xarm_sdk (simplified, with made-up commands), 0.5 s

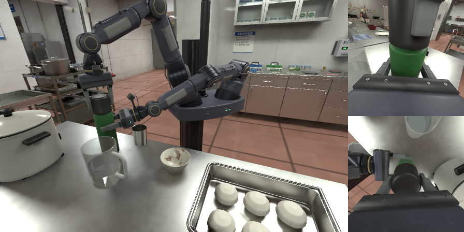R 210 -612 1033, 1 0 -100, 25 -97 0, 73. L 209 -618 938, 0 -98 -17, -100 0 0, 72. Camera 906 -566 1254, -85 33 -41, 37 93 -2
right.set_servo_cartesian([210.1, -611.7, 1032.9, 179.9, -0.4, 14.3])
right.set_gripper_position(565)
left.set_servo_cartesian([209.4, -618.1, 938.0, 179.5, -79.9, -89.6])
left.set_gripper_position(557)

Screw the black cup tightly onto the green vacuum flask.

right.set_servo_cartesian([209.8, -611.5, 1029.5, 179.9, -0.5, -40.6])
right.set_gripper_position(488)
left.set_servo_cartesian([209.5, -618.1, 938.0, 179.4, -80.0, -89.5])
left.set_gripper_position(480)
